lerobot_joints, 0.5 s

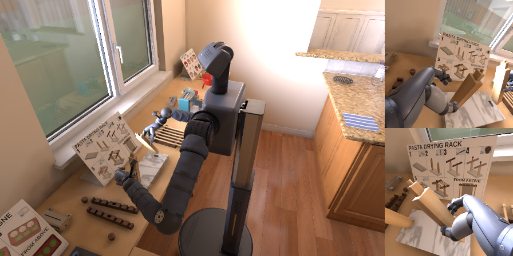R joints 13 24 -25 109 39 -67 53, 498 -70 165, -13 66 -74, 97 -6 -22, 35, tips 15 22 124, 24 71 125, 6 71 125, -10 42 56, -22 41 51. L joints -1 61 -30 112 73 -12 42, 463 201 176, 11 -81 -57, -99 -12 -2, 53, tips 14 -12 124, 24 -81 126, 6 -81 126, -10 -40 66, -21 -39 60. Torso joints 810. Base. Camera -146 929 1059, 27 -78 -56, -94 -33 0
{"right_j1.pos": 13.3, "right_j2.pos": 23.8, "right_j3.pos": -24.6, "right_j4.pos": 108.7, "right_j5.pos": 39.3, "right_j6.pos": -66.9, "right_j7.pos": 52.5, "right_grip.pos": 36, "right_thumb_x.pos": 15.0, "right_thumb_y.pos": 21.6, "right_thumb_z.pos": 124.2, "right_index_x.pos": 23.7, "right_index_y.pos": 71.4, "right_index_z.pos": 125.3, "right_middle_x.pos": 6.0, "right_middle_y.pos": 71.4, "right_middle_z.pos": 125.5, "right_ring_x.pos": -9.9, "right_ring_y.pos": 42.0, "right_ring_z.pos": 56.1, "right_little_x.pos": -21.8, "right_little_y.pos": 41.1, "right_little_z.pos": 51.1, "left_j1.pos": -1.4, "left_j2.pos": 61.5, "left_j3.pos": -30.3, "left_j4.pos": 111.8, "left_j5.pos": 73.0, "left_j6.pos": -12.5, "left_j7.pos": 42.0, "left_grip.pos": 56, "left_thumb_x.pos": 14.5, "left_thumb_y.pos": -12.4, "left_thumb_z.pos": 124.2, "left_index_x.pos": 24.0, "left_index_y.pos": -81.0, "left_index_z.pos": 125.7, "left_middle_x.pos": 6.2, "left_middle_y.pos": -80.7, "left_middle_z.pos": 125.6, "left_ring_x.pos": -9.7, "left_ring_y.pos": -39.9, "left_ring_z.pos": 65.8, "left_little_x.pos": -21.4, "left_little_y.pos": -39.3, "left_little_z.pos": 59.8, "t1.pos": 810.5, "forward.pos": 0.0, "left.pos": 0.0, "turn_left.pos": 0.0}

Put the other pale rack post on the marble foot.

{"right_j1.pos": 12.7, "right_j2.pos": 23.3, "right_j3.pos": -25.2, "right_j4.pos": 107.1, "right_j5.pos": 38.8, "right_j6.pos": -64.8, "right_j7.pos": 51.4, "right_grip.pos": 21, "right_thumb_x.pos": 17.1, "right_thumb_y.pos": 40.9, "right_thumb_z.pos": 119.5, "right_index_x.pos": 22.8, "right_index_y.pos": 62.0, "right_index_z.pos": 123.5, "right_middle_x.pos": 6.3, "right_middle_y.pos": 61.8, "right_middle_z.pos": 122.7, "right_ring_x.pos": -10.2, "right_ring_y.pos": 41.9, "right_ring_z.pos": 56.3, "right_little_x.pos": -21.0, "right_little_y.pos": 40.3, "right_little_z.pos": 51.8, "left_j1.pos": -1.4, "left_j2.pos": 61.5, "left_j3.pos": -30.4, "left_j4.pos": 111.7, "left_j5.pos": 73.1, "left_j6.pos": -12.4, "left_j7.pos": 41.9, "left_grip.pos": 56, "left_thumb_x.pos": 14.5, "left_thumb_y.pos": -12.4, "left_thumb_z.pos": 124.2, "left_index_x.pos": 24.0, "left_index_y.pos": -81.2, "left_index_z.pos": 125.7, "left_middle_x.pos": 6.0, "left_middle_y.pos": -80.2, "left_middle_z.pos": 125.5, "left_ring_x.pos": -9.7, "left_ring_y.pos": -39.8, "left_ring_z.pos": 65.8, "left_little_x.pos": -21.2, "left_little_y.pos": -39.3, "left_little_z.pos": 59.9, "t1.pos": 810.5, "forward.pos": 0.1, "left.pos": 0.0, "turn_left.pos": 0.0}
